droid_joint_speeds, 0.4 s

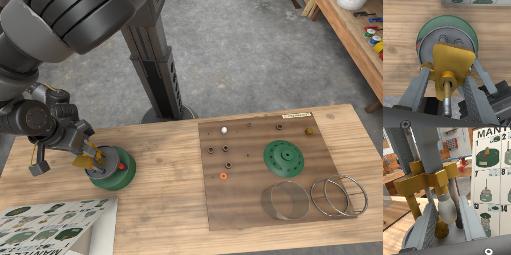R joints 37 29 -90 98 34 -6 -138, 533 0 173, 68 73 1, 73 -68 -2, 31. L joints 104 0 -119 86 -62 16 -2, 535 33 234, 0 0 -100, 3 -100 0, 46. Torso joints 929. Base. Camera 651 413 735, -43 -13 -89, -17 98 -6

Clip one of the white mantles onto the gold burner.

[-0.07, 0.15, -0.02, 0.18, 0.04, 0.00, -0.04, 0.72, 0.12, 0.02, 0.07, 0.06, -0.07, 0.09, 0.02, 0.58, 0.001, 0.000, 0.000, 0.000]
